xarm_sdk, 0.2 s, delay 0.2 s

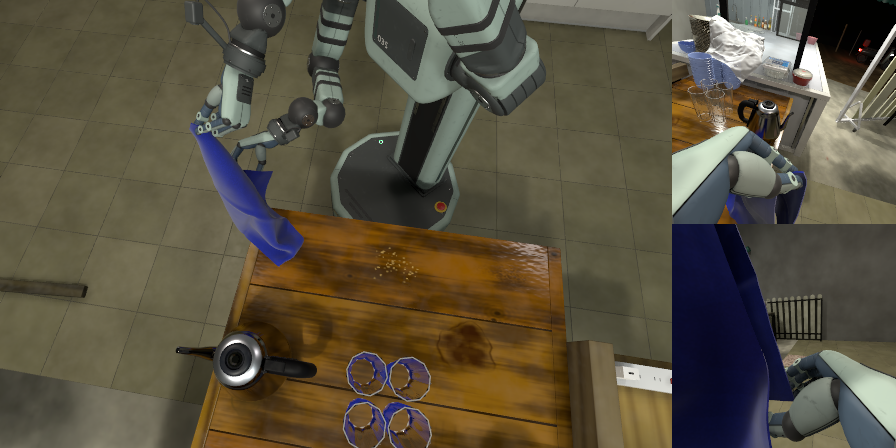R 511 -58 789, 70 46 -55, 64 -75 18, 34, tips 13 16 105, 18 63 105, 3 62 105, -10 62 102. L 546 -10 1056, 76 -35 -55, -25 -94 25, 0, tips 11 -32 106, 14 -43 106, 5 -38 53, -8 -36 47. Camera 572 418 1548, -20 -30 -93, -81 59 -2
right.set_servo_cartesian([511.3, -57.6, 789.4, 161.8, -54.7, 55.5])
right.set_gripper_position(355)
right.move_thumb(12.8, 16.3, 104.6)
right.move_index(17.6, 62.6, 105.3)
right.move_middle(3.5, 62.5, 105.4)
right.move_ring(-10.4, 62.1, 102.3)
left.set_servo_cartesian([546.4, -9.6, 1055.8, 155.4, -52.5, 5.1])
left.set_gripper_position(0)
left.move_thumb(11.0, -32.1, 105.5)
left.move_index(13.9, -43.1, 105.5)
left.move_middle(5.3, -37.9, 52.9)
left.move_ring(-8.4, -35.9, 47.0)

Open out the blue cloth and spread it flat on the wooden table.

right.set_servo_cartesian([517.9, -62.2, 793.5, 162.3, -54.2, 52.6])
right.set_gripper_position(267)
right.move_thumb(12.8, 24.5, 103.7)
right.move_index(17.5, 57.9, 104.8)
right.move_middle(3.5, 60.1, 104.9)
right.move_ring(-10.4, 57.0, 102.3)
left.set_servo_cartesian([546.3, -9.5, 1055.9, 155.4, -52.5, 5.1])
left.set_gripper_position(3)
left.move_thumb(14.5, -51.2, 98.7)
left.move_index(17.7, -24.7, 97.1)
left.move_middle(5.3, -37.9, 52.8)
left.move_ring(-8.4, -36.0, 46.9)
